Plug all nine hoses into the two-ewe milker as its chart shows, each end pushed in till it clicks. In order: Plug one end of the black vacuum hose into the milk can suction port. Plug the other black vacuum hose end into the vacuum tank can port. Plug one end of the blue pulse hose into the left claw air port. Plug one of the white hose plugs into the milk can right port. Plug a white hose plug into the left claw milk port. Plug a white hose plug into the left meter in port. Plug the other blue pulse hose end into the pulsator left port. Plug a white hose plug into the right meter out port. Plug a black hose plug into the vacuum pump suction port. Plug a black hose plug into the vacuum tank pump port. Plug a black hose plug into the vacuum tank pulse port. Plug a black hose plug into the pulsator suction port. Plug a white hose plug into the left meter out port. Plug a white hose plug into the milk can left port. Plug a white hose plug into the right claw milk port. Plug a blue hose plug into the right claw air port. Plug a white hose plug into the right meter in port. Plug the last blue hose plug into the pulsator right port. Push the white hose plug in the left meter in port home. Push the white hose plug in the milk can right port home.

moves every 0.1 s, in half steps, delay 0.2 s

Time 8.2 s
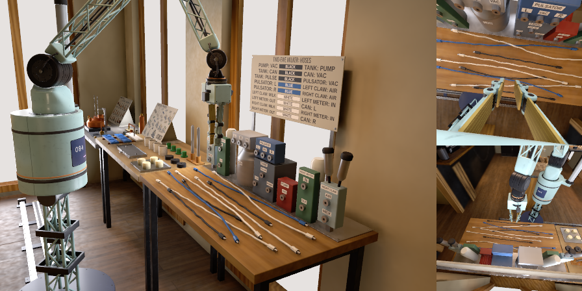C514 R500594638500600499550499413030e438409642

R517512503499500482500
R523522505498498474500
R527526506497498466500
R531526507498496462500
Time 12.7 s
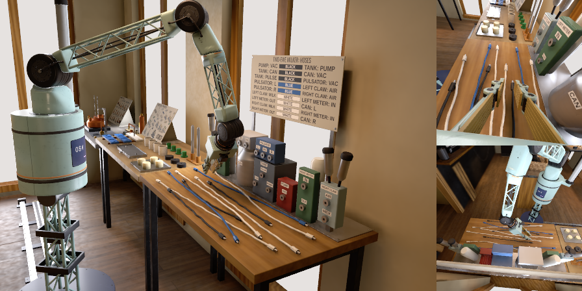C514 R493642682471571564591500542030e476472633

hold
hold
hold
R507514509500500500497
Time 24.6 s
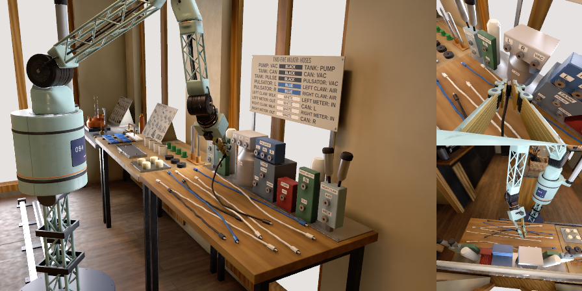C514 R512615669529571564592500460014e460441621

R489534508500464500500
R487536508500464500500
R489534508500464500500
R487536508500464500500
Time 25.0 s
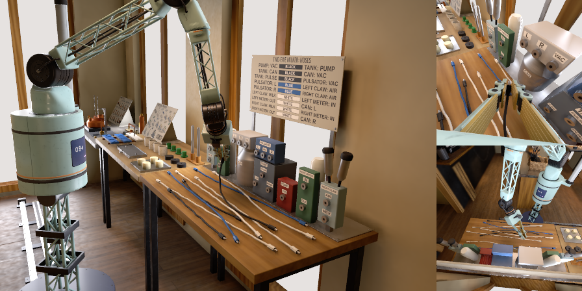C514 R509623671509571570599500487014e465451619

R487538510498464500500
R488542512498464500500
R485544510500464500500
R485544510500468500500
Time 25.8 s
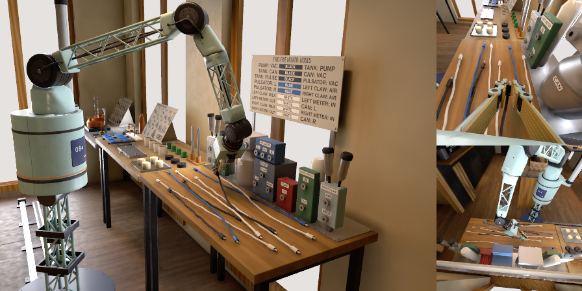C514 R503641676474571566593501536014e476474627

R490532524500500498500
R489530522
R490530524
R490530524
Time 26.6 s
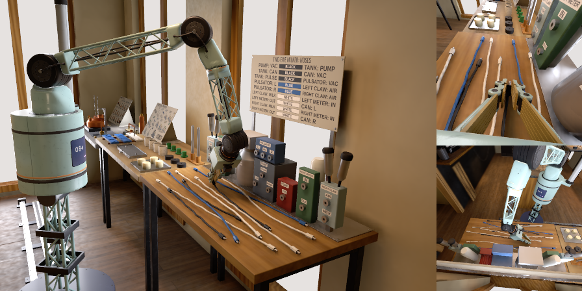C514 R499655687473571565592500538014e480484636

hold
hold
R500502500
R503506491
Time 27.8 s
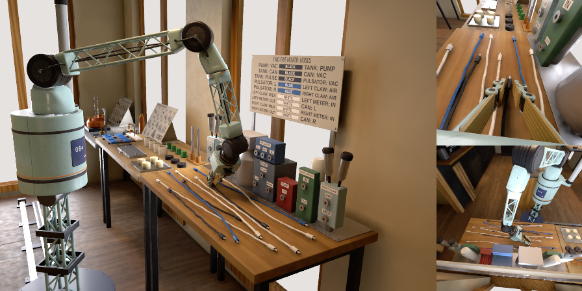C514 R499659686473571565592500538014e481488634

hold
hold
R503478493500502500500
R506452485500506500500
R513436480500514500500
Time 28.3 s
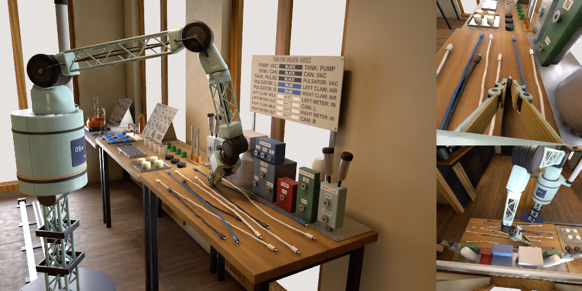C514 R499658686473571565592500538014e480486634

R519434479500526500500
R521436479500532502500
R521438479502534500500
R521444481502534500500
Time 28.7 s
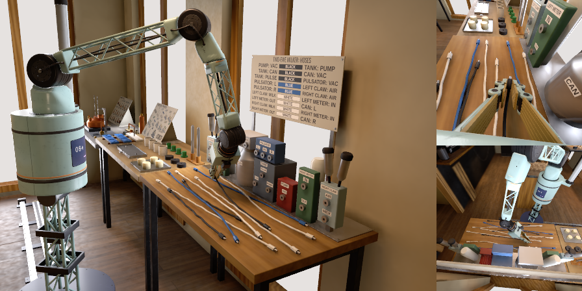C514 R502645682484572568597500524014e475471628

R521444481502534502500
R521442479502534500500
R521444481500534500500
R519446481500534500500
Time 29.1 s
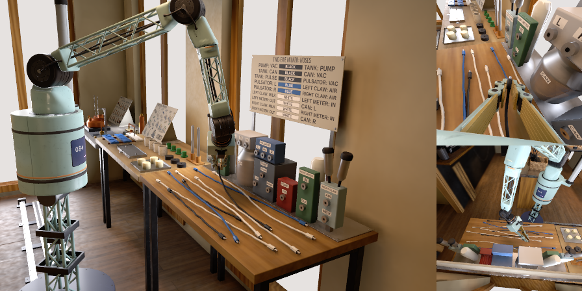C514 R507632677502571570600500497014e469457623

R518448483500534500500
R518450483500534500500
R516454485500534500500
R516460485500534500500
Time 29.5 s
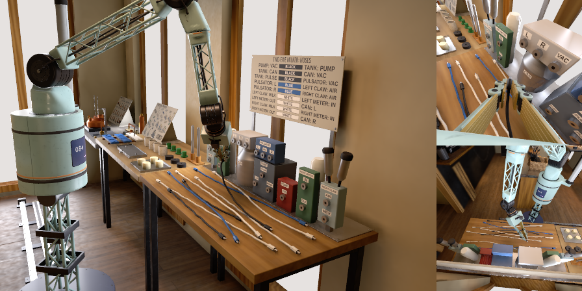C514 R511620673521571567596500470014e462444622

R514462486500536500500
R512466488502536500500
R511468490500534500500
R509472491500534500500
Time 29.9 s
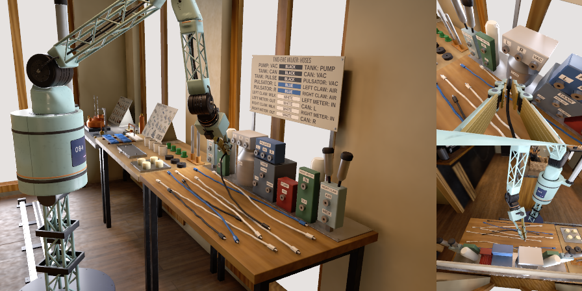C514 R514611669538571559584500446014e456435624

R509476493500536500500
R509480493498536498500
R509484495498534498500
R512490500498528500500
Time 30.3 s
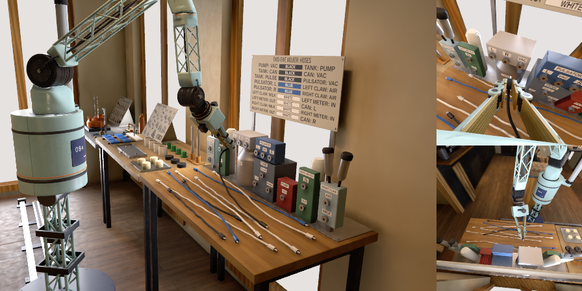C514 R516605667552570548567501426014e453428630

R519498507498522500500
R524504512498514500500
R522506513
R513506508
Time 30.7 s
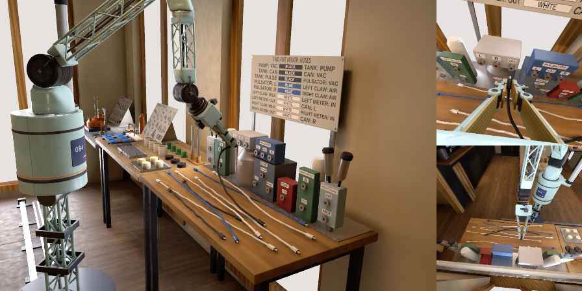C514 R520604667560571537552501414014e453427638

hold
hold
hold
hold
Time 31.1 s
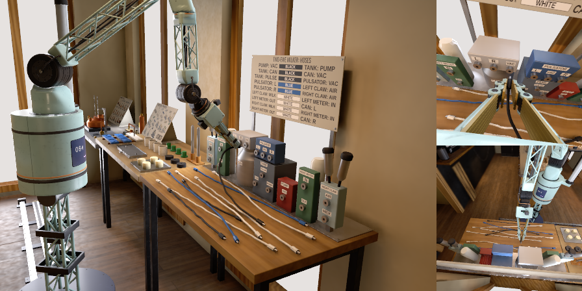C514 R522604669561571536551500414014e453428640

hold
hold
hold
hold
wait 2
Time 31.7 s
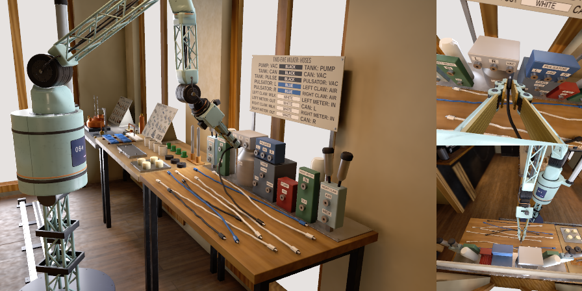C514 R522604669561571536551500414014e453428640

hold
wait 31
R507494509
R515492518
R517496518
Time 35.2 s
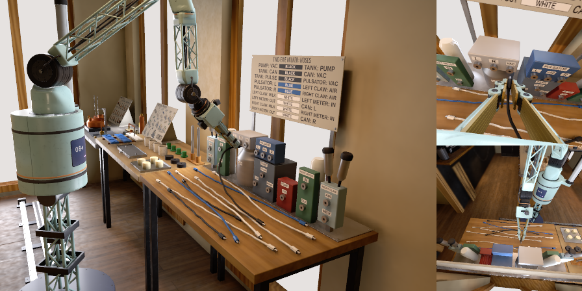C514 R522604669561571536551500414014e453428640

R516502510498502500500
R513504506
R513504508
R511502508
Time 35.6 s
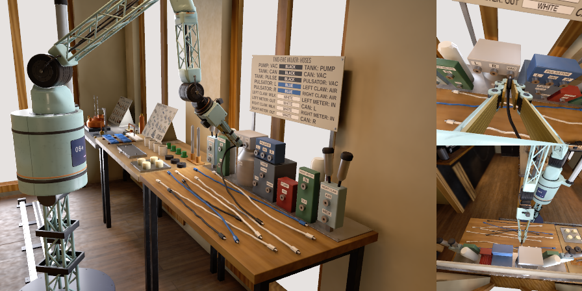C514 R526604672561571535550500414014e454428643

R511500506
R511500504
hold
hold
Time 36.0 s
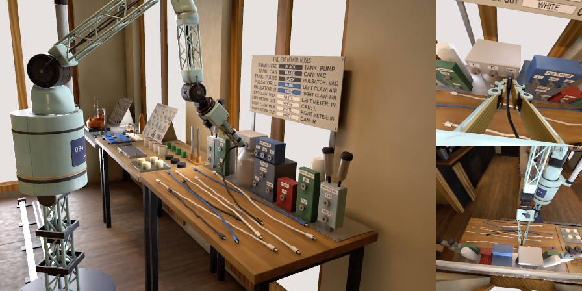C514 R527604673561572535550499413014e454428644

R511500506
R516500510
R522498513
R526498514
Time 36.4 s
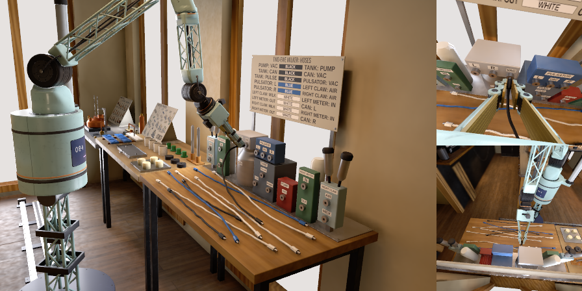C514 R528604673560572535550499413014e454428645

R520500511
hold
R511500504
R502500502
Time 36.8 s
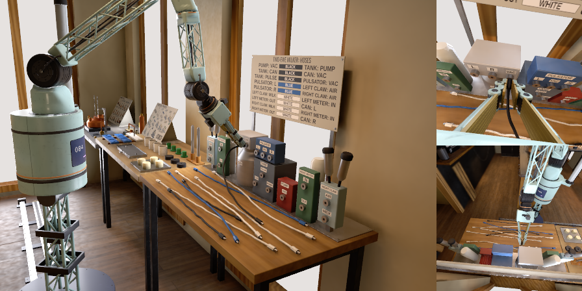C514 R529604674559573534550499413014e453427646

R500500500
R502500502
hold
hold
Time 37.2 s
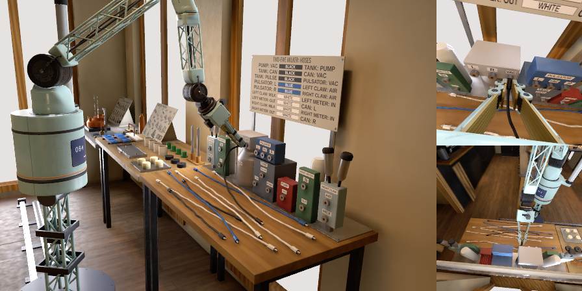C514 R529604674561571534550499413014e454428645

R502500502502500498514
hold
hold
hold
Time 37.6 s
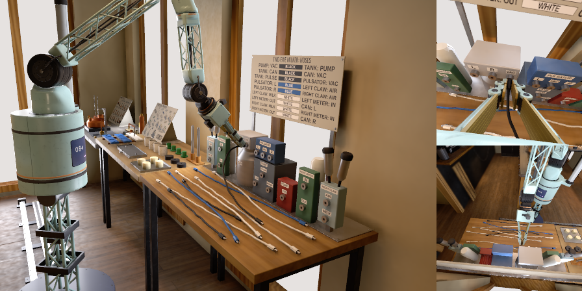C514 R529604674561571535550500413014e454429645

hold
hold
R489494494
R471484484
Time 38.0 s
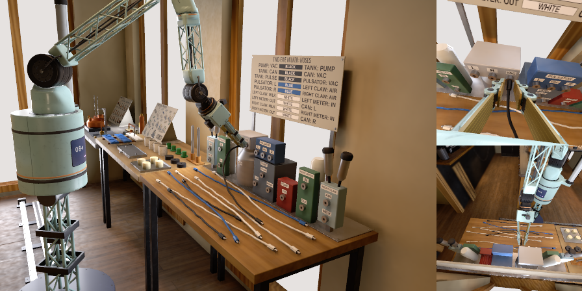C514 R529604674561571535550500414028e454429645

R462470465500504500500
R467458446500512500500
R483456430500520500500
R506462418500528502500
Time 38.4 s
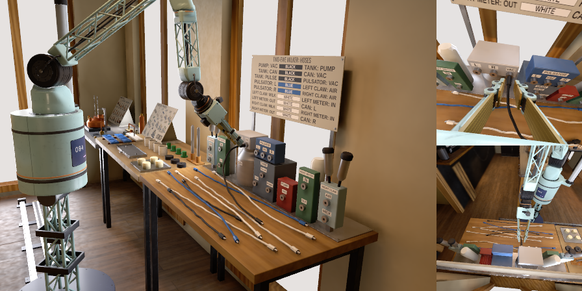C514 R523600669562571534548499412028e449422641

R523474413500534502500
R527484411498538500500
R527496411498538500500
R529508415498538500500
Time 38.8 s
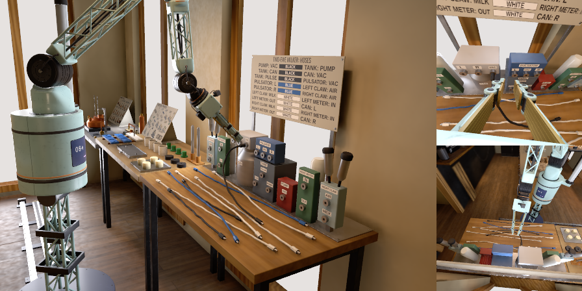C514 R525592651568571521528501404028e444417635

R530522418496538499500
R527530425496538499500
R528540429496540499500
R528548433496540501500
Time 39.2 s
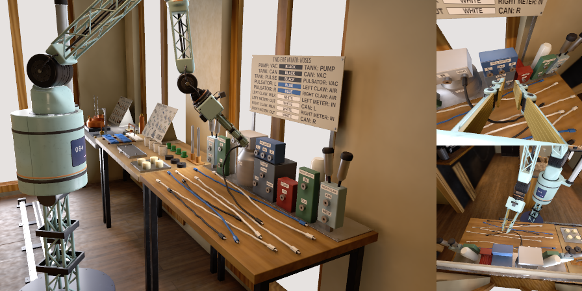C514 R531595633570571503503501400028e447421633

R525552439496540501500
R522556444496540499500
R522560448496540499500
R523560452496540501500
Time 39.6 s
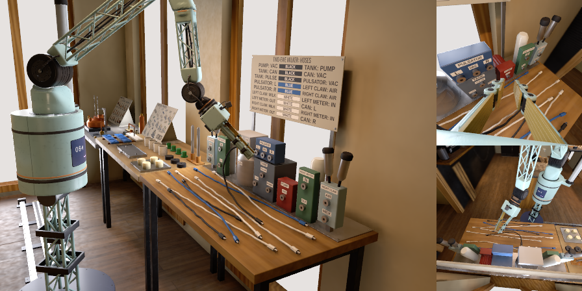C514 R536606618568571484475502403028e456431635

R520560457496540501500
R518562459496538499500
R518562461496538499500
R519560463496538501500
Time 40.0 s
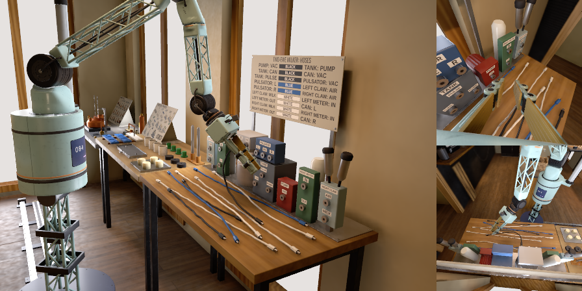C514 R541619608561571466450501413028e465445639

R517558467496538501500
R516558469496536501500
R512552474496532501500
R511542480498528498500
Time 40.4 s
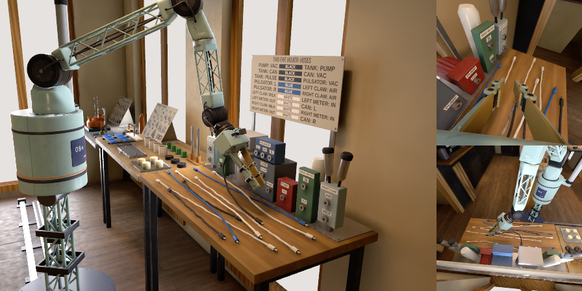C514 R544632599549571450429501430028e472460643

R508532485498522498500
R504524489498514500500
R503514493500508500500
R502506498
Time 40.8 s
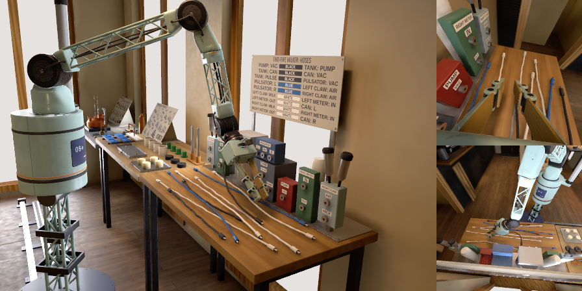C514 R547641595539571441417500445028e476469645

hold
hold
hold
R494514489500498500500
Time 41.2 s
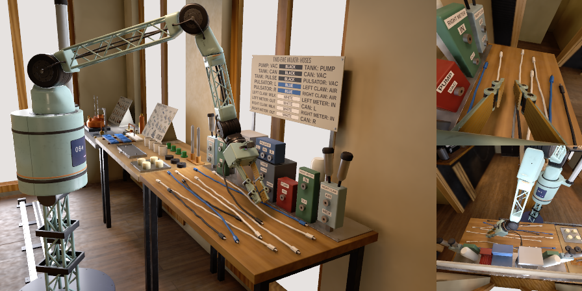C514 R547642594538571440416500447028e476470645

R486528478500494500500
R483542468500490500500
R481548469500488498500
R488548476
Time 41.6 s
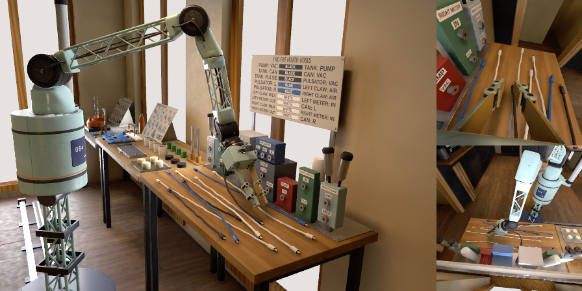C514 R545647590540571442418499443028e477474641

R497540482500496500500
R502530490
R503522495
hold
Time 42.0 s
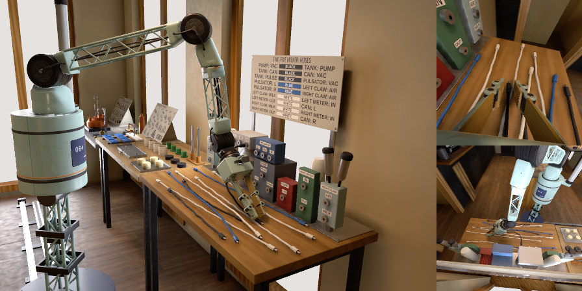C514 R543656586542571443420499440028e480482636

R500504500
hold
hold
R498502502
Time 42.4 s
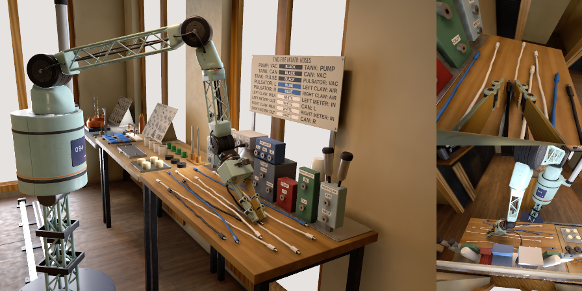C514 R543658586542571443420500440028e480483636

R497504505
R496504503
hold
R500500500
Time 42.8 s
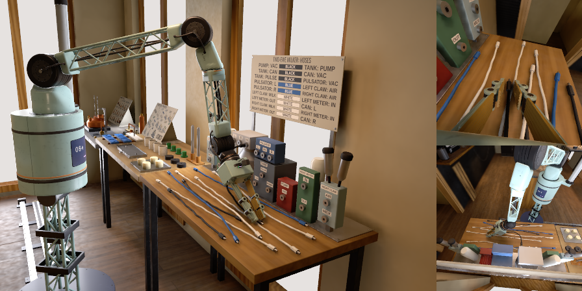C514 R543658586542571443420500440028e480484636

hold
R500500500500500500472
hold
hold
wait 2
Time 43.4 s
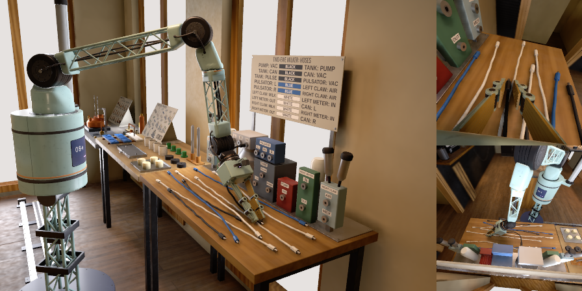C514 R543658586542571443420500440014e480484636

hold
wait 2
R495476507500498500500
R494454513500494500500
R494448513500482500500
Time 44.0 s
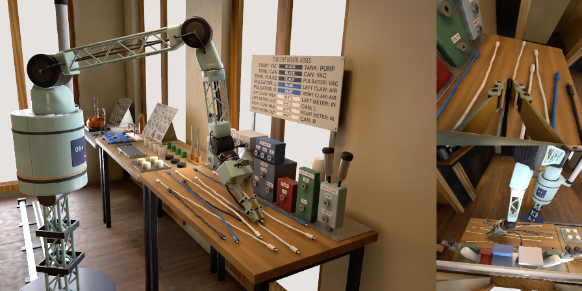C514 R543657587543570443420500440014e480482637

R502458510500472500500
R505468509502466500500
R505470509502462500500
R506470511502462500500
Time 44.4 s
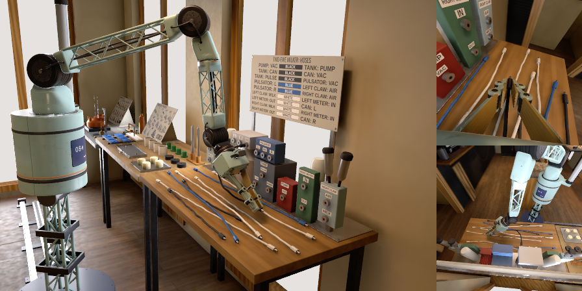C514 R542647589552570451433499426014e476471633

R506466513502462500500
R504464516502462502500
R505462519504460501500
R504460526504460501500
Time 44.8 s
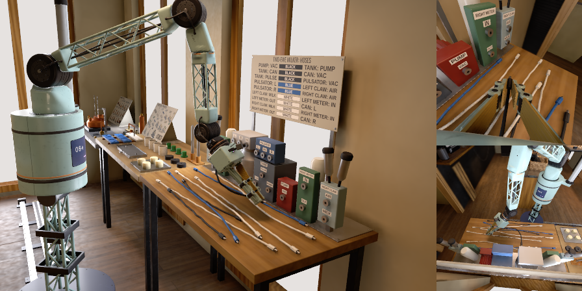C514 R544639593563570467455498411014e472463624

R503456534504462499500
R499460545504462499500
R494466556504460499500
R486482569504460499500
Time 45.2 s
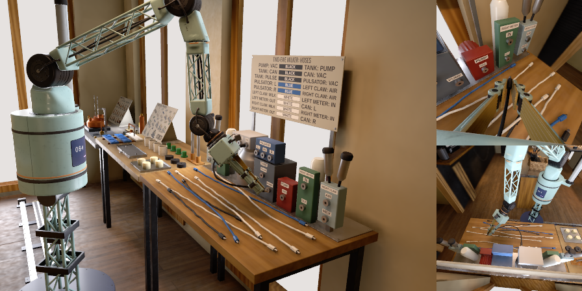C514 R544630600569571485480498402014e466454617

R482498578504460499500
R477514585502460500500
R471526589504460499500
R469538590504460499500
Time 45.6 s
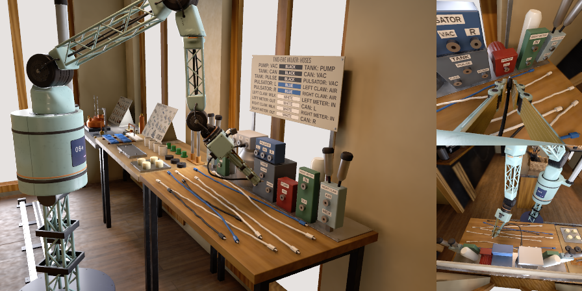C514 R540629617570571504508498400014e465452617

R467548586504460501500
R466552582504460499500
R467552578504462499500
R482548568504470501500
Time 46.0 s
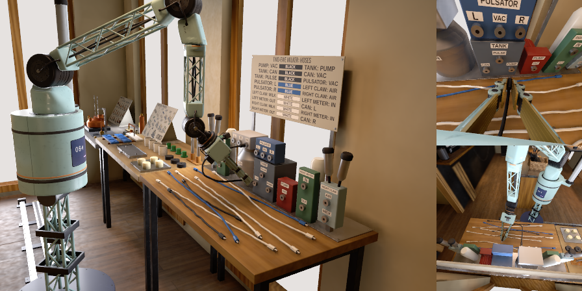C514 R533638636566571523535498406014e469460618

R498540555504478501500
R510528537502486502500
R515518520
R511508508
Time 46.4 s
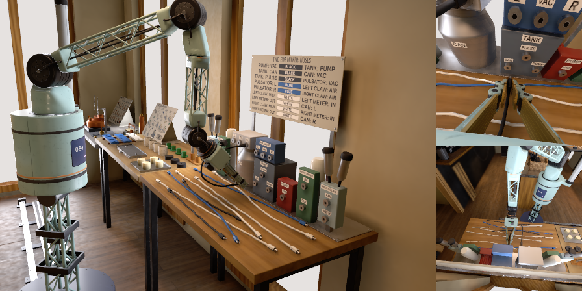C514 R532647648561571535550500413014e473469620

hold
R500498500500500498500
hold
hold
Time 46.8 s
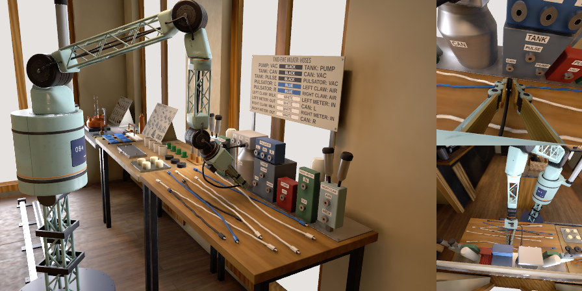C514 R533648649561571535550500414014e474470621

hold
R514486512500496500500
R528474524500494500500
R526482522
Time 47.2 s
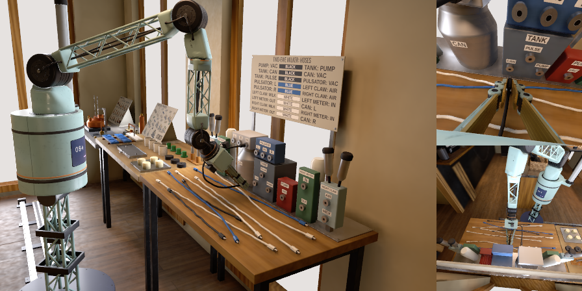C514 R534647650561570536551500414014e474470621

R518498511
R513506508
R511506508
R516504510
